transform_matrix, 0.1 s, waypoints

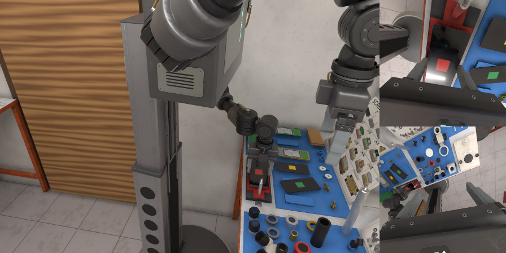R 380 -240 481, 0 0 -100, 0 -100 0, 110. L 255 154 46, 0 0 -100, 99 15 0, 71. Base. Camera 267 -738 775, -28 80 -53, 94 34 1
right matrix: 1.000 0.000 0.000 0.380 0.000 -1.000 0.000 -0.240 0.000 0.000 -1.000 0.481; gripper: 0.110
left matrix: -0.151 0.989 0.001 0.255 0.989 0.151 0.001 0.154 0.001 0.001 -1.000 0.046; gripper: 0.071
base: 0.000 0.000 0.000

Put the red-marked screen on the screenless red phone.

right matrix: 1.000 0.000 0.000 0.380 0.000 -1.000 -0.001 -0.240 0.000 0.001 -1.000 0.481
left matrix: -0.150 0.989 0.001 0.256 0.989 0.150 0.001 0.153 0.001 0.001 -1.000 0.039; gripper: 0.063
